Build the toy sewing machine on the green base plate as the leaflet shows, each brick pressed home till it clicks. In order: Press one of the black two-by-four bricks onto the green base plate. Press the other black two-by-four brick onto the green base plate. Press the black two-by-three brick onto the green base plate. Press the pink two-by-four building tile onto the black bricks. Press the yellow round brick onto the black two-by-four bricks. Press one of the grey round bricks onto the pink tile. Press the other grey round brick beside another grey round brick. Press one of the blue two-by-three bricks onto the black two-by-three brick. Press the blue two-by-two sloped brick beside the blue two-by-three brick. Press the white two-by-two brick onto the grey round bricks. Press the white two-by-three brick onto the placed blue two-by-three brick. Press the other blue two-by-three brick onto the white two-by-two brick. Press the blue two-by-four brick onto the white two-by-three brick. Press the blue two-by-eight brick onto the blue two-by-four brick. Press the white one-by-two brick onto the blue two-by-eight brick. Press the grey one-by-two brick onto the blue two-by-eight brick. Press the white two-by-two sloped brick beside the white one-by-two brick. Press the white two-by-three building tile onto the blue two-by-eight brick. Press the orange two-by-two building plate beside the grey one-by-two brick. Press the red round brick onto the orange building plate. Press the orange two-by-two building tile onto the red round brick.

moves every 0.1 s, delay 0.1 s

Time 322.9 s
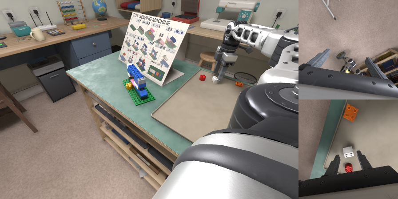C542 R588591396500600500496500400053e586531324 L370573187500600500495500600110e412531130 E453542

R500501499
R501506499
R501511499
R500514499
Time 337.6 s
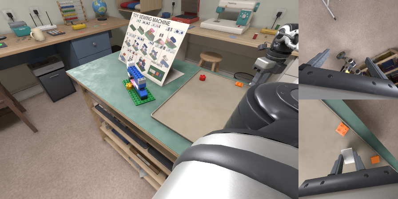C542 R618586368501600500597499524031e604531297 L370573187500600500495500600110e412531130 E453542

R451485481500498501500
R450488481500498501500e504500487
R449489482499498501500e502500492
R448489483499498501500e501499496
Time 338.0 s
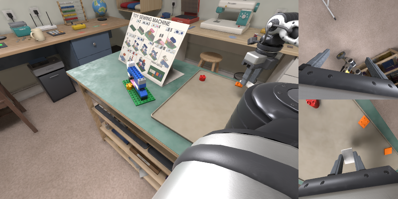C542 R598579360501600501596499526031e606530288 L370573187500600500495500600110e412531130 E453542

R448490484499498501500e500501501
R448490485500498501500
R447490487499498501500
R446490488499498501500
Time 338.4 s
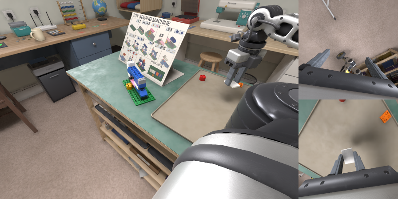C542 R577574354501600501596499529031e606529288 L370573187500600500495500600110e412531130 E453542

R446490490499498501500e491501526
R447490492500498501500e488502530
R447490495500498500500e484502536
R446490497500498500500
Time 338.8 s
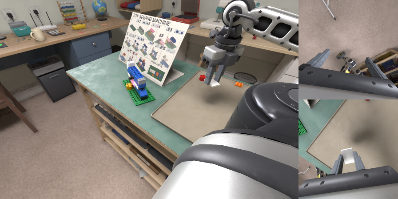C542 R554569349500600500595500532031e603529298 L370573187500600500495500600110e412531130 E453542

R446491500499498501500
R447492503499498501500
R447492508500498500500
R447492512500498500500
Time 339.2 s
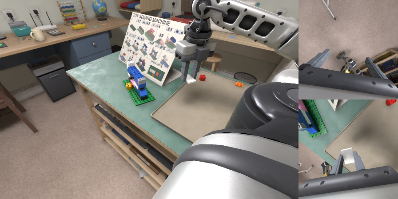C542 R531565349500600500594500535031e592529316 L370573187500600500495500600110e412531130 E453542

R449494516500498500500
R451495521
R454496527501498501500
R456496532501498501500e454499523 Le500501500
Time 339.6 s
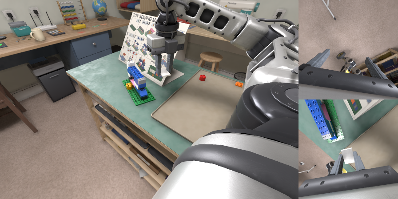C542 R509562356501600499593500537031e573531333 L370573187500600500495500600110e412531130 E453542

R461498537501498500500e454496518
R464499540501498500500
R467502542501498500500
R469505541501498501500
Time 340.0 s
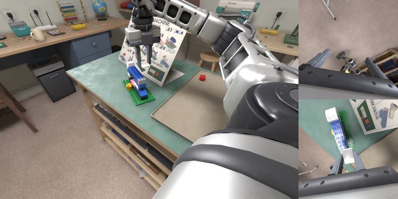C542 R492561371500600499592500540031e553530342 L370573187500600500495500600110e412531130 E453542

R477510533501498501500
R485514523
R494514512
R499511504
